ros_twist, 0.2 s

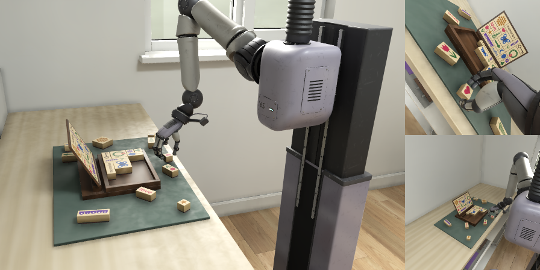R 286 -308 35, 0 0 -100, 100 10 0, 36, tips 12 15 104, 20 63 105, 5 64 105, -8 33 55. Base. Camera 702 812 580, -41 -84 -37, -90 43 3

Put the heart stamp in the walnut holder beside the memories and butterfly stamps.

twist: {linear: {x: 0.001, y: 0.001, z: -0.004}, angular: {x: 0.00, y: 0.00, z: 0.00}}
gripper: {position: 0.027}
thumb: {thumb_x: -0.001, thumb_y: 0.026, thumb_z: 0.000}
index: {index_x: 0.000, index_y: -0.026, index_z: 0.000}
middle: {middle_x: 0.000, middle_y: -0.025, middle_z: 0.000}
ring: {ring_x: 0.000, ring_y: 0.000, ring_z: 0.000}
cmd_vel: {linear: {x: 0.000, y: 0.000}, angular: {z: 0.00}}
